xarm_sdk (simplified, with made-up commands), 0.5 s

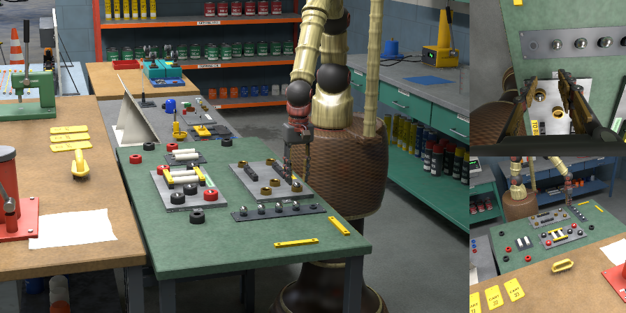R 345 401 88, -1 -1 -100, 100 -5 -1, 44. Base. Camera 1176 2330 832, -29 -91 -31, -95 31 0
arm.set_servo_cartesian([344.7, 400.8, 88.2, -179.6, 0.8, 87.0])
arm.set_gripper_position(282)
base.move(0.0, 0.0, 0.0)

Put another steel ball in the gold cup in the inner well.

arm.set_servo_cartesian([372.8, 465.8, 73.7, -179.7, 0.6, 87.0])
